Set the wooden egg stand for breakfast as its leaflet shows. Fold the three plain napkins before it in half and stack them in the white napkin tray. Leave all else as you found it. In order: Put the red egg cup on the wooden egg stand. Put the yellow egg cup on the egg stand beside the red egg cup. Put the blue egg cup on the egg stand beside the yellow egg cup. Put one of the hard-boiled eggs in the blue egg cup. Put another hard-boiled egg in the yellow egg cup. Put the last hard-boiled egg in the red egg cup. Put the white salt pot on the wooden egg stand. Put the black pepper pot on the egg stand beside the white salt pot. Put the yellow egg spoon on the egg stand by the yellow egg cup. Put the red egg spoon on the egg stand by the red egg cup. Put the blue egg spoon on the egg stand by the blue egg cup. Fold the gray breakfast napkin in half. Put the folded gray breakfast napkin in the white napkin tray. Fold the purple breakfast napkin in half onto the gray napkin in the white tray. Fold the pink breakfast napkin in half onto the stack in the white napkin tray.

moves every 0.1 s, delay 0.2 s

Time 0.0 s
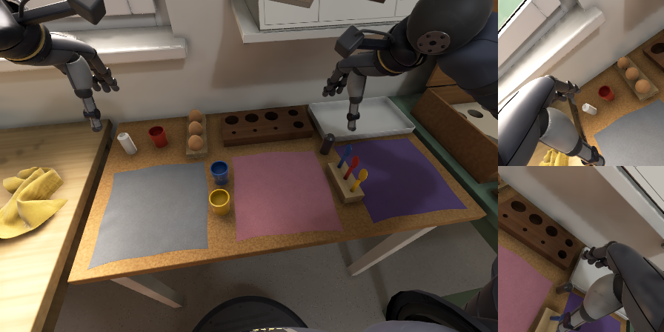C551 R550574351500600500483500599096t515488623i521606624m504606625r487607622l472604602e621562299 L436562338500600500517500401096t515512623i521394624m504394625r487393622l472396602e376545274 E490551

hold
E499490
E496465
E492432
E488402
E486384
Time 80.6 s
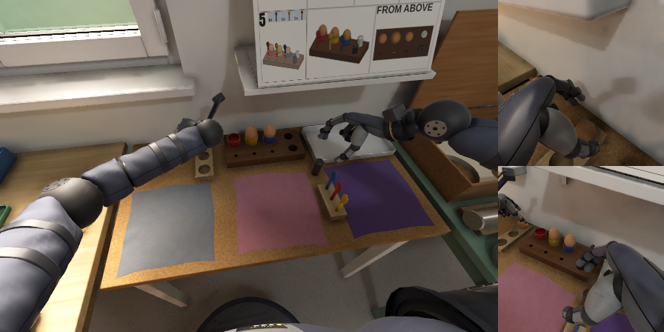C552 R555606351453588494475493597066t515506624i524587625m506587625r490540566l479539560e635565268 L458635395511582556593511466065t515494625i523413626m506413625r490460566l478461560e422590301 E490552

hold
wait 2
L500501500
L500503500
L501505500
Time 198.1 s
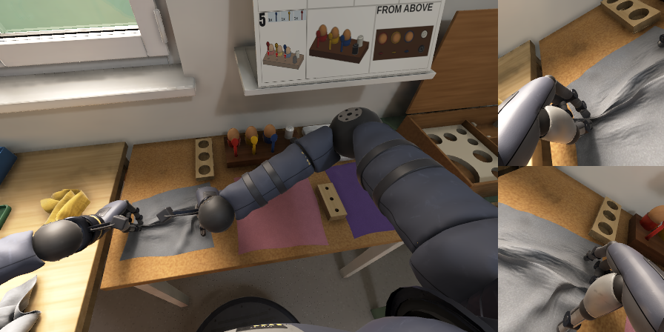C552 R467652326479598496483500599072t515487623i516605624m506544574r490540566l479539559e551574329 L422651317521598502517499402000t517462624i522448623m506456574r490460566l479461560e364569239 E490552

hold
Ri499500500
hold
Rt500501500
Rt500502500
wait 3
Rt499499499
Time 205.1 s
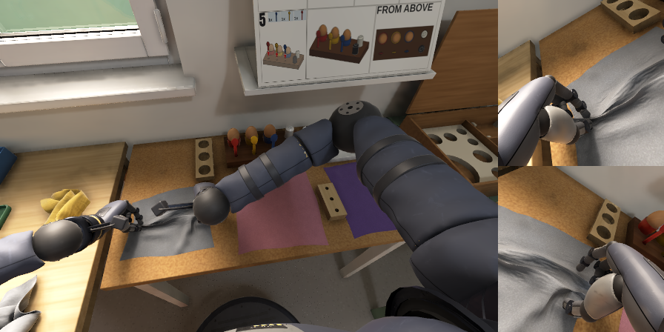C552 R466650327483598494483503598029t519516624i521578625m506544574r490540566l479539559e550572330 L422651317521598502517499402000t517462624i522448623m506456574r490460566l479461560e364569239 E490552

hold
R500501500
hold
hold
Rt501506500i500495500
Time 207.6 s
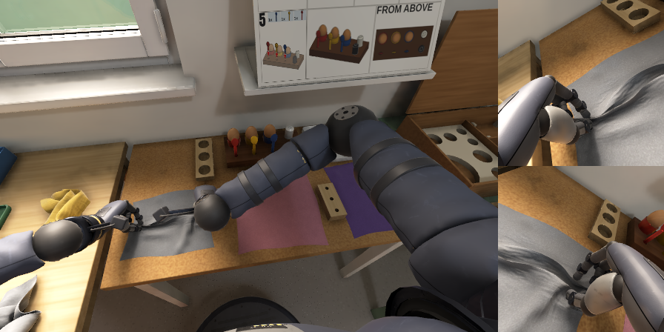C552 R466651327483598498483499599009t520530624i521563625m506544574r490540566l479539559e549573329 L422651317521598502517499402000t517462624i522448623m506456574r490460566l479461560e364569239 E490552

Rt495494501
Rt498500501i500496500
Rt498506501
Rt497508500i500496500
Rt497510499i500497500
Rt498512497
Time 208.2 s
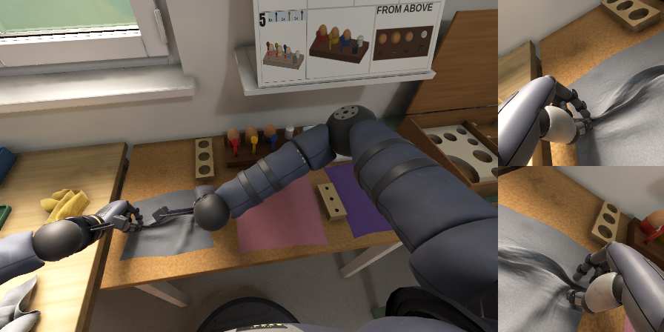C552 R466651327482598498483499598005t518532626i521559626m506544574r490540566l479539559e549573330 L422651317521598503517499402000t517462624i522448623m506456574r490460566l479461560e364569240 E490552

Rt498509497i500498500
Rt498502498
Rt498495499
Rt501493500
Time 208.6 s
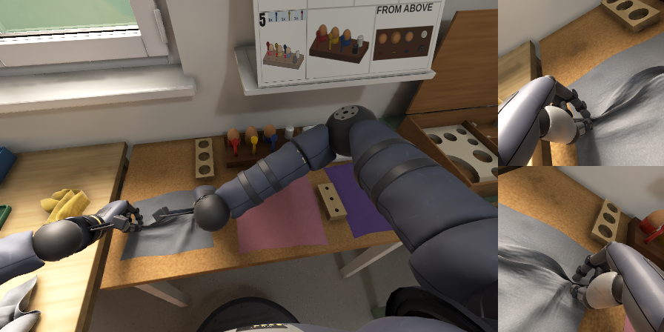C552 R466651327483598498483499599000t516539624i521557626m506544574r490540566l479539559e549573329 L422651317521598502517499402000t517463624i522448623m506456574r490460566l479461560e364569239 E490552

Rt504495501
hold
Rt504500501
Ri500502500
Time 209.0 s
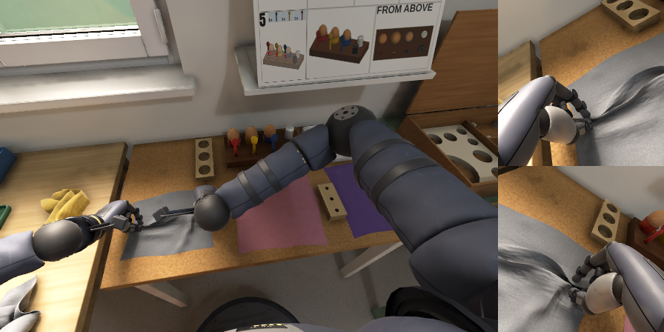C552 R466651327483598498483499599002t519533624i521557626m506544574r490540566l479539559e549573329 L422651317521598502517499402000t517463624i522448623m506456574r490460566l479461560e364569239 E490552

Rt501500501
Rt500500501i500501500
Rt501510499i500491497
Rt500511499
Rt499513497i500492497
Rt498518494
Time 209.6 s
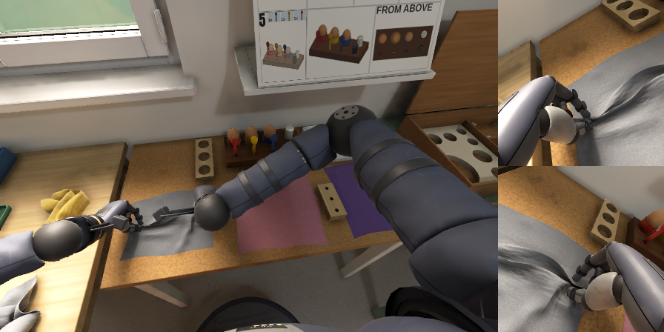C552 R466651327483598498483499598000t520535625i521553624m506544574r490540566l479539559e549573330 L422651317521598503517499402000t517463624i522448623m506456574r490460566l479461560e364569240 E490552

Rt498519493
Rt499520492
Rt500519492
Rt503510495
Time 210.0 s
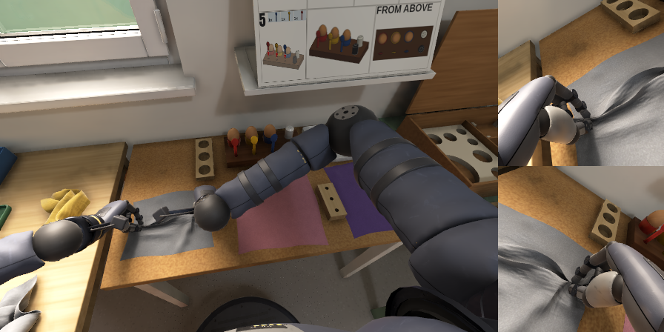C552 R466651327483598498483499599000t518542624i522554624m506544574r490540566l479539559e549573330 L422651317521598502517499402000t517463624i522448623m506456574r490460566l479461560e364569240 E490552

Rt505498501
Rt505495502
Rt505496502
Rt505497501
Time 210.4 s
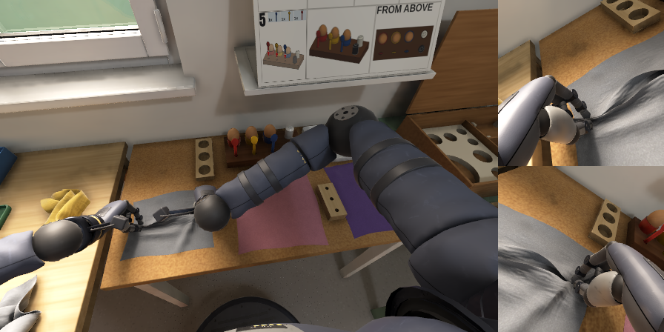C552 R466651327483598498483499599000t516546622i522554624m506544574r490540566l479539559e549573329 L422651317521598502517499402000t517463624i522448623m506456574r490460566l479461560e364569239 E490552

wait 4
L500500500
R500499500 L500499500
R500497500 L500497500
R500494500 L500494500
R500491500i499495498 L500491500
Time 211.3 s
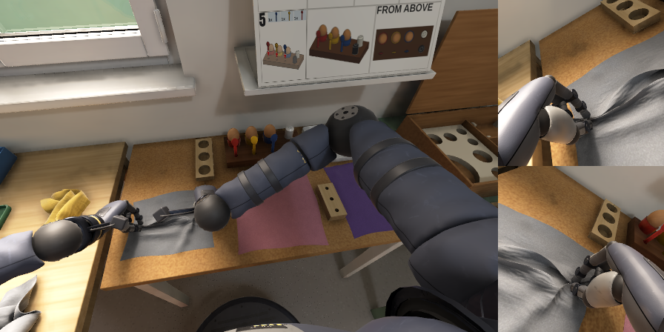C552 R466651327483598498483499599000t518541624i522552624m506544574r490540566l479539559e549573329 L422651317521598502517499402000t517463624i521448623m506456574r490460566l479461560e364569239 E490552

R501490500 L501490500
R501490501 L500490500
R500490500499500500500 L500490500
R500491500 L500491500
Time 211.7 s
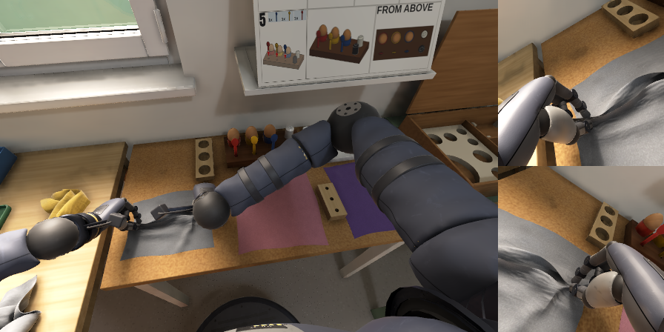C552 R467647327483598498483499599000t519541624i521552624m506544574r490540566l479539559e550571330 L422647317521598502517499402000t517463624i521448623m506456574r490460566l479461560e364567238 E490552

R500493500 L500493500
R500496500 L500496500
R500498500 L500498500
R500499500
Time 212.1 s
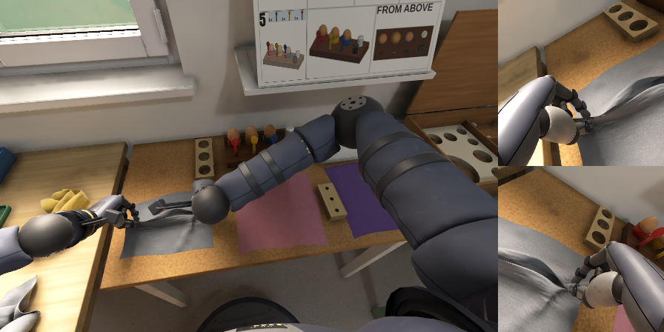C552 R466644327483598497483500599000t519540624i521552624m506544574r490540566l479539559e550569330 L422644317521598503517499402000t517463624i521448623m506456574r490460566l479461560e364566237 E490552

hold
hold
Rt503491500i499504500
Rt503490501
Rt501489501i499504500
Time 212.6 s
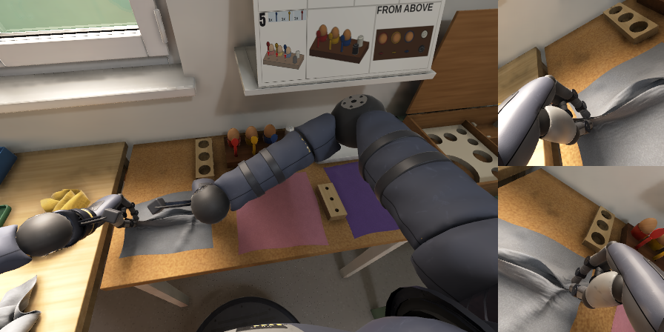C552 R466643327483598497483500599000t519540624i521552624m506544574r490540566l479539559e550568330 L422643317521598503517499402000t517463624i521448623m506456574r490460566l479461560e364566237 E490552

Rt499487501i500504500
Rt499487500i500505500
Rt499488500i500505501
Ri500507501
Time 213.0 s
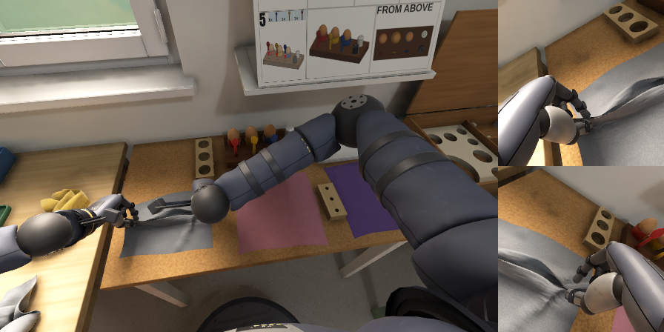C552 R466644327483598497483500599010t521525625i520557623m506544574r490540566l479539559e550568330 L422643317521598502517499402000t517463624i521448623m506456574r490460566l479461560e364566237 E490552

Ri500507501
Rt499499500i500506501
Ri501507501
Ri500507501
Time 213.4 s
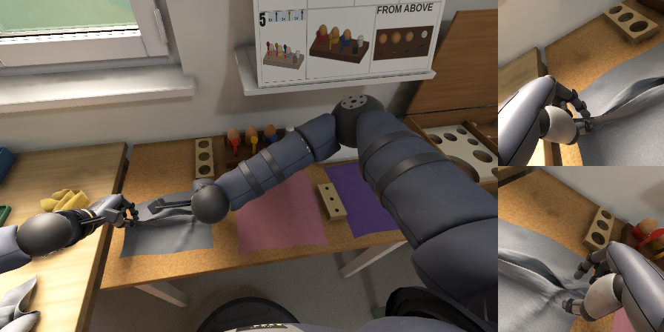C552 R466644327483598497483500599023t520516625i520565625m506544574r490540566l479539559e550568330 L422643317521598502517499402000t517463624i521448623m506456574r490460566l479461560e364566237 E490552

Rt500501499i500506500
Rt496508499i495501500
Ri494496500 L500501500
Rt497509499i496495499m500500499r500500499
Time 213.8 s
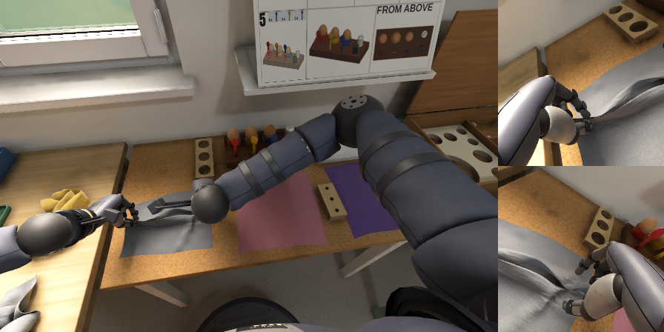C552 R466644327483598497483500599026t519517625i520573625m506544574r490540566l479539559e550568330 L422643317521598502517499402000t517463624i521448623m506456574r490460566l479461560e364566237 E490552

R500502500t499502500i498499500m500500501r499500500 L500504500
R499503500500500501500t500503500i500496500 L501506500
R499504500r500500501 L501508500
R499504500500500501500t500503500i500495500 L500508500
